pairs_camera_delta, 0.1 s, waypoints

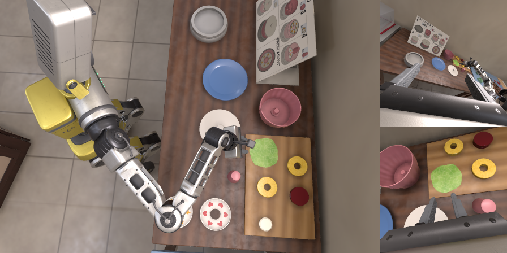R 206 73 1017, 58 18 79, 2 97 -23, 36. L -287 -545 836, 88 39 28, -18 80 -57, 110. Base. Camera 1109, -1 -25 -97

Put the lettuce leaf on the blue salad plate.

R: position x=+12 y=+11 z=+15 rotation rx=-0.7 ry=-0.1 rz=+2.4 | L: position x=+0 y=+0 z=+0 | base forward=+0 left=+0 turn_left=+0.1
